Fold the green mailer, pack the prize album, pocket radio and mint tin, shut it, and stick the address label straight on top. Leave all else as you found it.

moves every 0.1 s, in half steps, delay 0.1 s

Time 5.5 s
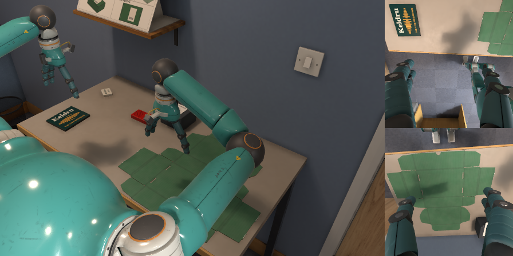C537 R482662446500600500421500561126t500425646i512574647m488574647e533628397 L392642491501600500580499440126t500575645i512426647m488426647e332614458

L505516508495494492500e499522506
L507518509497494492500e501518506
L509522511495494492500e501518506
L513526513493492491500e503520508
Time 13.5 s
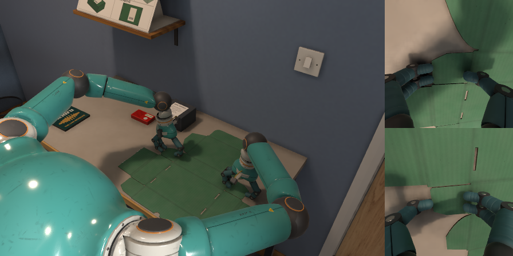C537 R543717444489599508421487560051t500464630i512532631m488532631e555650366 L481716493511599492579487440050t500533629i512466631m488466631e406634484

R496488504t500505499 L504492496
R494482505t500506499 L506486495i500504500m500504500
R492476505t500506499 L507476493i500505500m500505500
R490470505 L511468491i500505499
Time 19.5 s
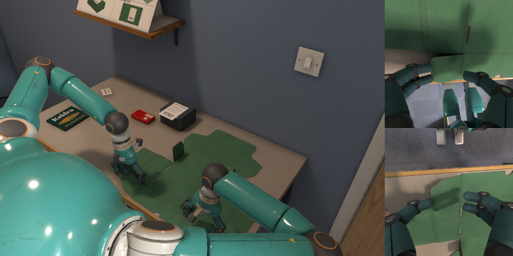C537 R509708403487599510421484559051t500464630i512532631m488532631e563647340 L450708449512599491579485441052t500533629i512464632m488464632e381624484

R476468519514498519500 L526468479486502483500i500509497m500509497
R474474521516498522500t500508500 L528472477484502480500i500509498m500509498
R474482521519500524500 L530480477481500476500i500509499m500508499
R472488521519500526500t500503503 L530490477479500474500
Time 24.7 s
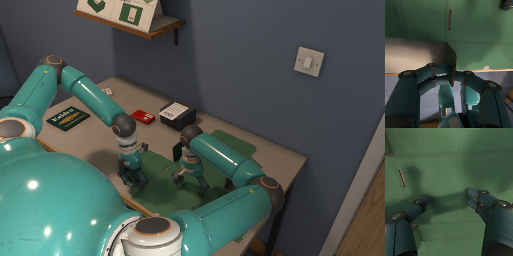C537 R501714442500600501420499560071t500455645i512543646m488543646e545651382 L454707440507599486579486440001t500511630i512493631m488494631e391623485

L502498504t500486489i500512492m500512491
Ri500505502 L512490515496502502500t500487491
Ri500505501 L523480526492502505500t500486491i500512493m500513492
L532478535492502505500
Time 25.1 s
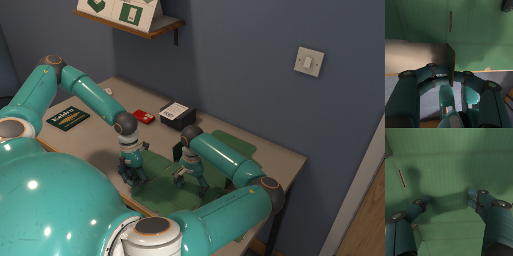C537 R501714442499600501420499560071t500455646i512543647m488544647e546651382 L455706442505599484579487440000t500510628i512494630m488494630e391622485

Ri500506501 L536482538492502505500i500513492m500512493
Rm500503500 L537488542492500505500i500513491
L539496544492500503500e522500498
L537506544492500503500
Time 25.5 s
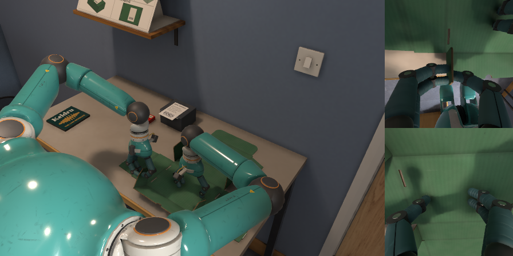C537 R501714443500600501420499560072t500455646i512544647m488545647e546651382 L460702449500598479579487440000t500510629i512494631m488494630e393622485

Rm500502500 L537514544492502505500
L534522541492502505500
Rm500501500 L532530537492500503500
L528536533494500503500
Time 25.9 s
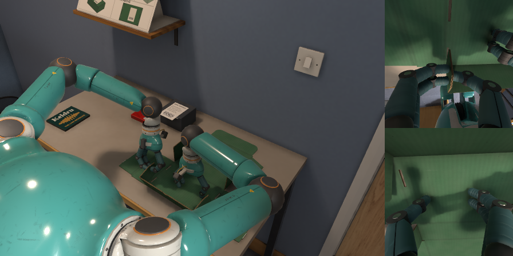C537 R501714443499600501420499560073t500455646i512544647m488546647e545650382 L466704457495596473579487440000t500510629i512494631m488494629e399624484

L523538528496500502500i500513490m500512495
Rm500500499 L514528519
Lt500489493i500510493m500509497
Rm500499500 Lt500496498i500504498m500503499
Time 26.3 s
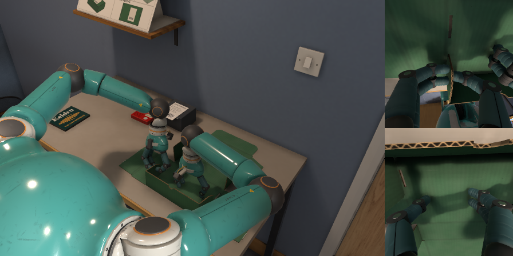C537 R501714443500600501420499560072t500455646i512544647m488546646e545650382 L470709461493595470579487440000t500510629i512494631m488494629e404629484

Lt500501500i500499501m500499500
Rm500498501 Lt500502500i500498501m500498500
Rt500500499m500499500 Lt500503500i500496501m500497500
Rm500499500 L500504502498500500500t500504500i500495500m500496500
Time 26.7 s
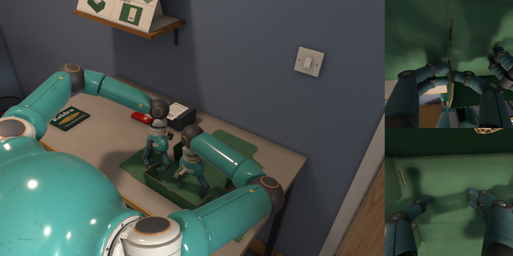C537 R501714443499600501420499560072t500455646i512544647m488545647e545650382 L470710461494595471579487440002t500512629i512492631m488493629e404629484

Ri500504501 Lt500511501i500486500m500488501
Lt500518500i500480499m500480501
Rt500500501m500499500 Lt500517501i500483499m500482501
Li500488499m500487500
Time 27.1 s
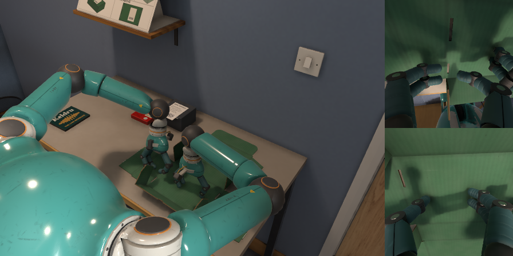C537 R501714443499600501420498560072t500455644i512544646m488545646e546650381 L470710461494595470579486440032t500526630i512477631m488478630e404629484

Li500494500
Lm500497500
Rm500499500
Lt500500499
Rt500501501m500498500 L503498506
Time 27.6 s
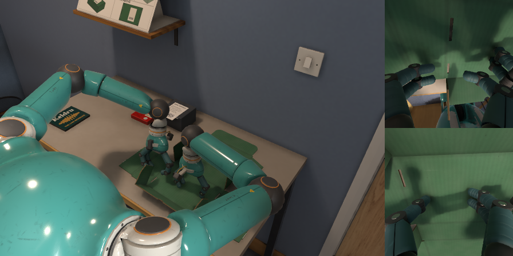C537 R501714443499600501420499560072t500455645i512544646m488544646e545650382 L470710461494595470579486440048t500534630i512468631m488469630e404629484

L503478530503498494500
L497458553509496487500
L472462557514496480500
L445478552518496476500
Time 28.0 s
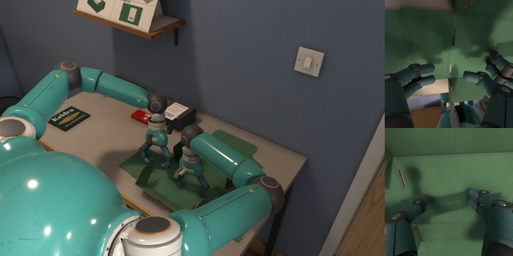C537 R501714443499600501420499560072t500455646i512544646m488544646e545650382 L470705467499596473579484441048t500533629i512468631m488469630e400627485

L427498552518496476500
L421516554514496478500e388482488
L423534556507496487500
Ri500505501 L431542553
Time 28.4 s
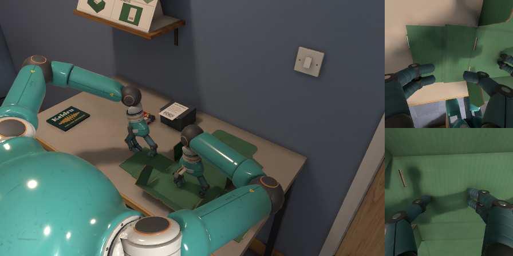C537 R501714443500600501420499560072t500455646i512544646m488544646e545650382 L456704478516598485578478441048t500533629i512468631m488469630e377622484

L459532534
hold
Rm500500501 L500502502
hold
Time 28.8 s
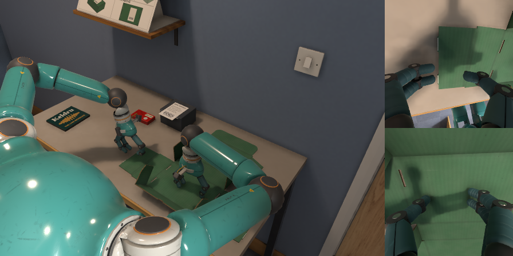C537 R501714443500600501420499560072t500455646i512544646m488543646e545650382 L446710485518597486578477442048t500533629i512468631m488469630e369623482

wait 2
L502502502
L504502504
hold
L502502502
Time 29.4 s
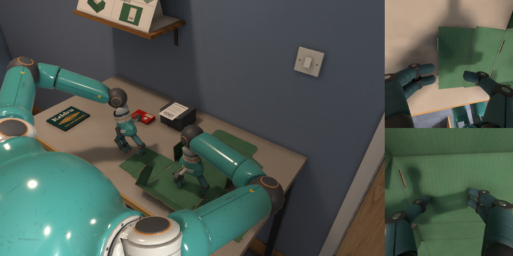C537 R501714443500600501420499560072t500455646i512544646m488543647e545650382 L446710485518597486578477442048t500533629i512468631m488469630e369623482

hold
Rm500501500
L502510502502502502500
L504522504
L505530506502500504500
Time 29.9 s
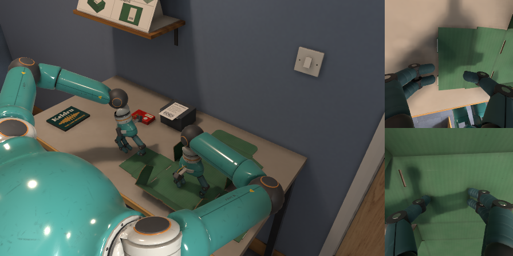C537 R501714443500600501420499560072t500455646i512544646m488544647e545650382 L447711485517598487577478441048t500533629i512468631m488469630e369623482

L505534506502500504500
L506528501502502504500
L512514495
Ri500504501 L517506490500500500500m500499501
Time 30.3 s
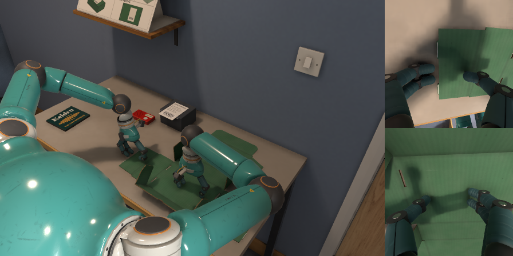C537 R501714443500600501420499560072t500455646i512544646m488544647e545650382 L448716486515598489578482440048t500533629i512468630m488469630e373626483

L519506488
L513504491
hold
L504502496
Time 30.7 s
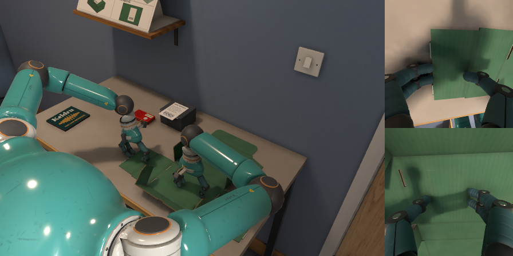C537 R501714443500600501420499560072t500455646i512544646m488544647e545650382 L450716485514598490578482440050t500533629i512466630m488466630e375627484

L504498498496500496500m500502501
Rt500500499 L504494498493500493500
Rm500502500 L502488498491500489500i500503500m500503500
L502480498486500483500i500504500m500504500
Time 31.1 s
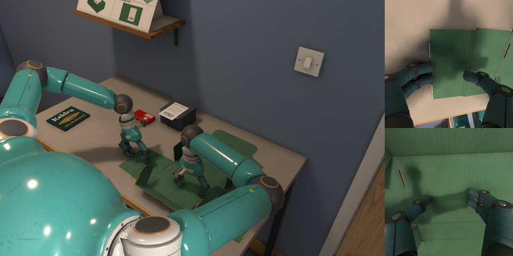C537 R501714443499600501420499560072t500455645i512544646m488543646e545650382 L450715484518598487577478441051t500533629i512465631m488465631e374627483

Rt500501500 L504474498482500478500
Rt500500501 L506470497479500472500i500505499m500505499
L508470497477502470500i500506499m500506499
Rt500501501 L510472495475502468500i500507498m500507498
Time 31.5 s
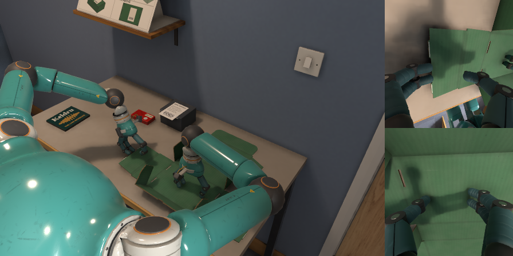C537 R501714443499600501420498560072t500455645i512544646m488544646e546650381 L450709484533591475572459445051t500533629i512465632m488465632e366626481

Rt500501501 L511474493475500468500m500507498
Ri500505502m500502501 L511476493475500468500i500507498m500508498
L513480491475502468500i500507499e485518495
L513484491474502466500
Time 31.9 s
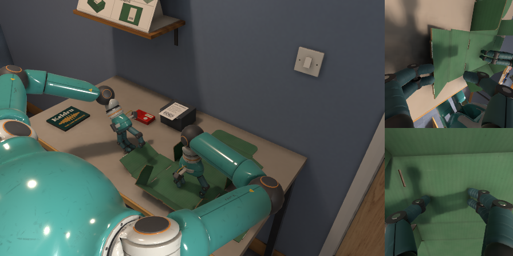C537 R501714443499600501420499560072t500454645i512544646m488544647e545650381 L450703484551576461561436454048t500533629i512469629m488468629e359629479

L513486491474500466500i500503501
L511492493475500468500i500501502m500501502
Ri500505501 L510498495475500468500i500498503m500499503
L511508493477500472500i500496504m500497504
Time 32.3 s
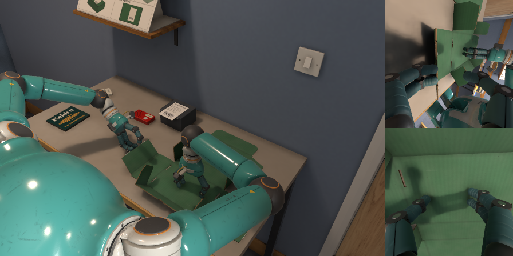C537 R501714443499600501420499560072t500455646i512544647m488544647e546651381 L452700483566556449544417466042t500533629i512475628m488474628e356634478

Rm500501500 L515520490484500478500i500494504m500494504
L521530486493500491500i500491505m500492505
L524536483505502508500i500487506m500488506
Rm500501499 L519524492512500515500t500492500i500500501m500499501
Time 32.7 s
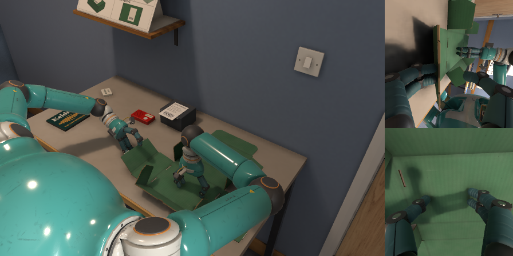C537 R501714443499600501420499560072t500455646i512544647m488544647e546651381 L454704481571545445536411473046t500533629i512470632m488470631e357641478

L504516500514500517500t500489500i500499500m500498500
L498516502514500519500t500490501
Rm500499500 L498516502514500519500t500489500
L498516504514500517500t500503499i500500499m500501499
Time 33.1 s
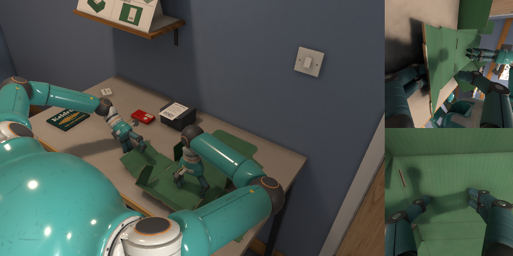C537 R501714443499600501420499560072t500455646i512544647m488545646e546651382 L455707480564559451547419464038t500523630i512468632m488468632e359639479

L496518504514500517500t500502498i500504498m500504498
Ri500505500 L497520506514500519500t500499497i500506497m500506497e515478507
L496520504514500519500t500493497i500506497m500506497e517476506
L496516504512500515500t500493498i500504499m500504499
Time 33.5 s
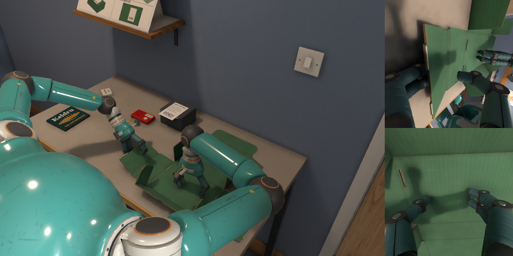C537 R501714443500600501420499560072t500455645i512545646m488544646e545651382 L454710481555572457556430456029t500521627i512475629m488475629e362634480

Ri500504501 Lt500495499i500502500m500502500
Lt500496500i500502501m500502501
Lt500496500i500502501m500502501
Lt500498501
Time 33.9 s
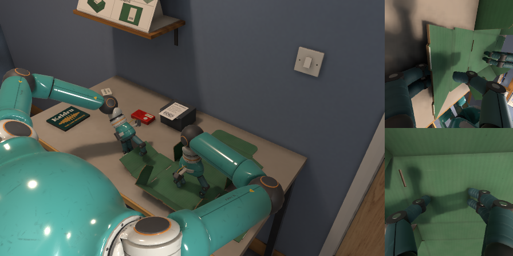C537 R501714443500600501420499560072t500455645i512544646m488544646e545650382 L454712481552576461560435453017t500514626i512480628m488480628e363632480

Rm500500501 Lt500497500i500503500m500503500
L502504500t500497499
Lt500496498i500504499m500504499
Ri500504502 Lt500496499i500504500m500504500
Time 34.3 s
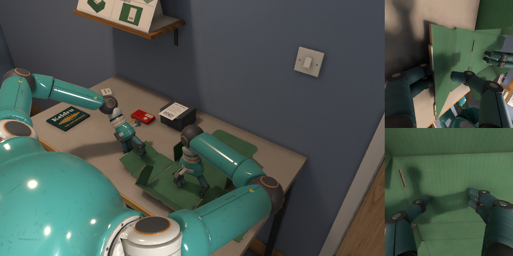C537 R501714443500600501420499560072t500455646i512544646m488544646e545650382 L454712481552576461560435453011t500511626i512483628m488483628e363632480

Rm500501501 Li500504500m500504500
Lt500497500i500504500m500503500
Lt500497500m500504500
Lt500497499i500504499
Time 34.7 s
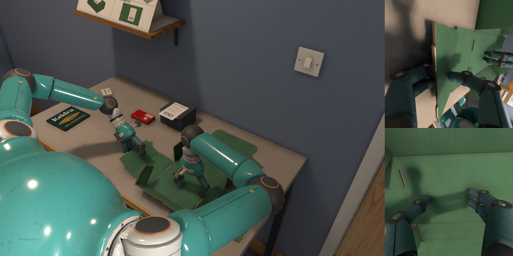C537 R501714443499600501420499560071t500455646i512544647m488543647e545650381 L454712481552576460560435453003t500507625i512487628m488487628e363632480

Lt500497499i500504499m500504499
Rm500502500 Lt500496499i500504499m500504499
Ri500504501 Li500504499m500504499
Lt500495499m500504499
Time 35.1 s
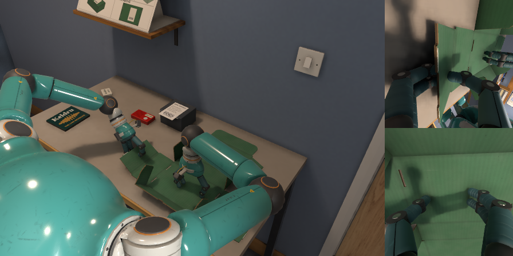C537 R501714443499600501420499560071t500455646i512544647m488543647e545650381 L454712481552576460560435453001t500506626i512488629m488488629e363632480

Lt500495498i500505498m500505498
hold
Ri500504500 Lt500495497i500506498m500506498
Rm500502499
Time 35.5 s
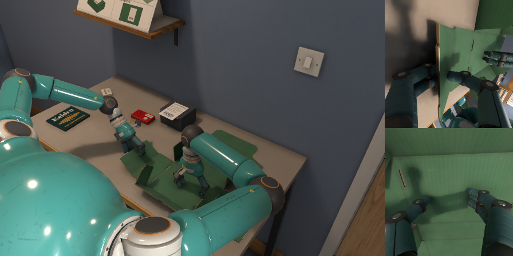C537 R501714443499600501420499560072t500455646i512544647m488544647e545650381 L454712481552576460560435453000t500505627i512488629m488488629e363632480

L506488497505500506500t500494497
L513466491512500517500
Ri500504501m500502500 L522450484519500526500
L530448479521500528500
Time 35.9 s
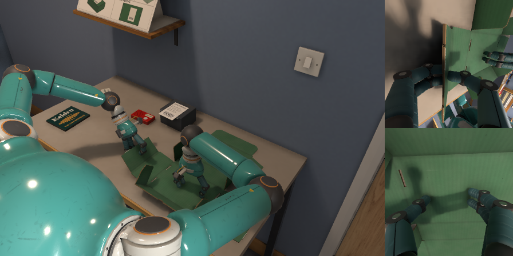C537 R501714443500600501420499560072t500455645i512544646m488544646e545650382 L455707480546582465565442450000t500505628i512489629m488489629e364629481

L536452474521500528500
Rm500501501 L539458470521500528500
Ri500504502 L545466465521500528500t500494495i500506497m500507497
L548474463523500528500
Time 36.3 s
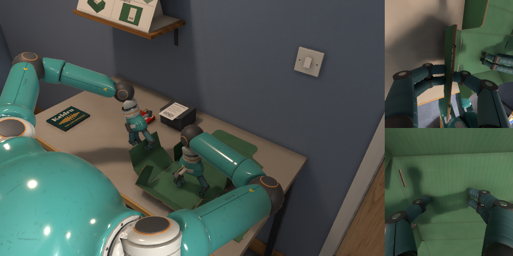C537 R501714443500600501420499560072t500455645i512544646m488545646e545650382 L462697475528594479574465443000t500505628i512488629m488488629e374619483

Rt500501500 L554482460521500526500
L554492458519500526500
Rm500501500 L556502458519500528500e621478487
L556510458521500528500t500491494i500505499m500506499
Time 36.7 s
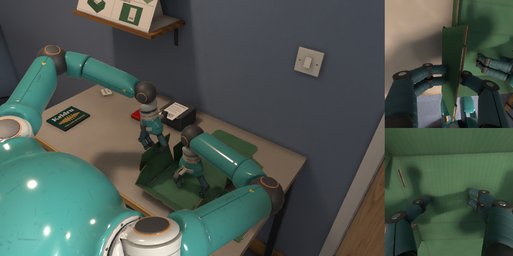C537 R501714443499600501420499560072t500455645i512544646m488544647e545650382 L472692468508600494579490440001t500507629i512489628m488489628e394613483

L543514467516500520500
Rm500500501 L520514484
Rm500499500 L496512504496500496500t500495497i500503500m500503500
L474508521486500485500t500501500i500501500m500501500
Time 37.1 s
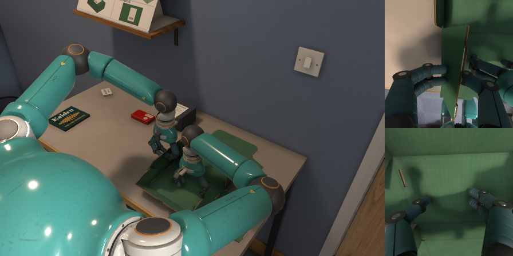C537 R501714443499600501420499560072t500455645i512544647m488545647e545651382 L478692462496600504579505439002t500507629i512489629m488489628e413610480

L463510530480500478500t500502500i500499500m500499500
L463512532477502476500t500503500i500497500m500497500
L469510527479502474500t500504500i500495500m500495500
L470506525479500474500t500511500i500491501m500491501
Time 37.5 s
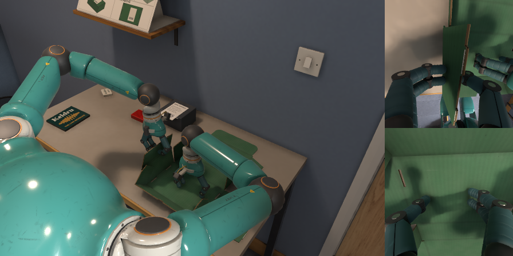C537 R501714443499600501420499560072t500455645i512544647m488544647e546651381 L472693468512599491578485439006t500510629i512487629m488487628e397613483

Rm500499500 L472484525484500484500t500508500m500493501
L481446528496500496500t500506500i500495501m500495501
Rt500501501 L505430532505500506500i500498501m500498501
L536444540507500511500i500499501e546470497
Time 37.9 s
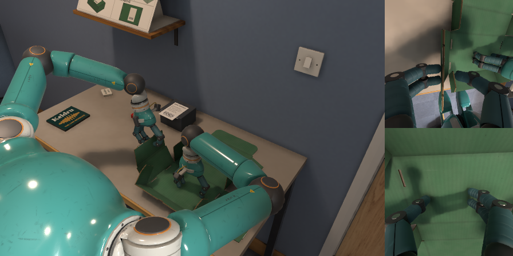C537 R501714443499600501420499560072t500455645i512544647m488544647e546651381 L467686473521596484576474441023t500519629i512479630m488479630e382614483

L563470546507500513500m500499501
L578490550509500513500m500501500
L577518546507500509500i500502500m500502500
L568546539505500506500
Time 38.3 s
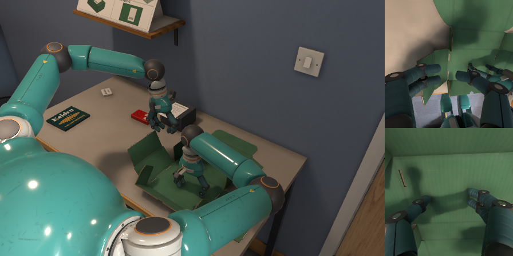C537 R501714443499600501420499560072t500455646i512544647m488544647e545651382 L480680483513599490578484440024t500520629i512479630m488479630e397611483

L558568534i500502500
Rt500501500i500504501 L549578531
L535566525
L517534512
